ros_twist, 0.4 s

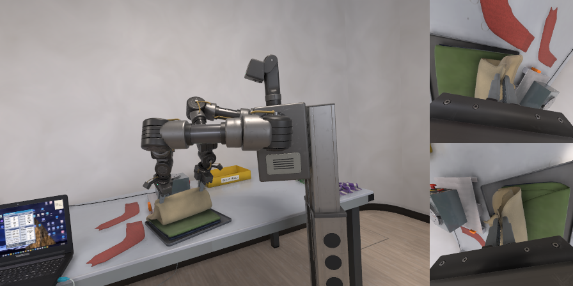R 445 -178 166, 34 -36 -87, -59 63 -49, 7. L 606 -28 166, 34 -36 -87, 60 -63 49, 7. Base. Camera 121 1061 545, 17 -98 -12, -98 -16 -11

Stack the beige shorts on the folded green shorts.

right_twist: {linear: {x: -0.040, y: 0.043, z: -0.074}, angular: {x: -0.02, y: -0.01, z: 0.00}}
right_gripper: {position: 0.006}
left_twist: {linear: {x: -0.041, y: 0.043, z: -0.073}, angular: {x: -0.01, y: -0.02, z: 0.00}}
left_gripper: {position: 0.006}
cmd_vel: {linear: {x: 0.000, y: 0.000}, angular: {z: 0.000}}
